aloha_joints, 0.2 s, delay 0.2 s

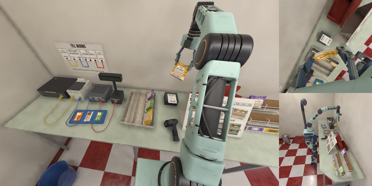R joints 8 37 -1 48 0 94 37, 621 -84 416, 3 -1 -100, -71 -70 -2, 88. Torso joints 436. Base. Camera 1 145 726, 71 8 -70, 12 -99 0
[0.131, 0.642, -0.017, 0.834, 0.006, 1.635, 0.646, 0.64, 0.436, 0.000, 0.000, 0.000]

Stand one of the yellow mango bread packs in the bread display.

[0.132, 0.644, -0.016, 0.830, 0.008, 1.637, 0.646, 0.63, 0.436, -0.001, -0.027, 0.000]
